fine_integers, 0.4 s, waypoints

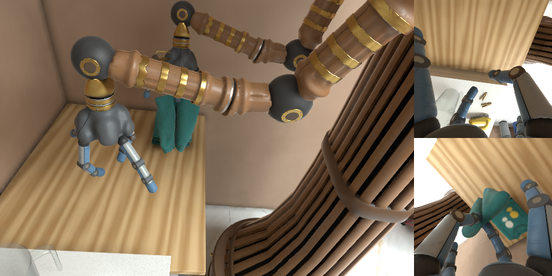R 552 -165 300, -3 24 -97, 13 -96 -24, 3, tips 0 -13 176, 115 0 177, 1 9 173, -116 0 177. L 653 225 313, 0 0 -100, -49 -87 0, 43, tips 0 31 179, 146 0 157, 0 -31 178, -146 0 157. Camera 415 692 827, 1 -77 -63, -99 -10 12
55250,-16510,29973,-28881,-1940,247,298,0,-1348,17601,11546,10,17707,81,911,17256,-11580,0,17695,65342,22489,31328,-30375,7943,42,4250,0,3088,17859,14615,-5,15743,28,-3122,17843,-14576,9,15714

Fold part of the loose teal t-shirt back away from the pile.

54862,-14742,29773,-27926,-1748,325,0,0,-464,17086,11611,10,17681,-19,11,16756,-11586,0,17689,65358,22529,31303,-30374,7940,47,4267,0,3096,17859,14532,-5,15799,28,-3048,17836,-14540,10,15760
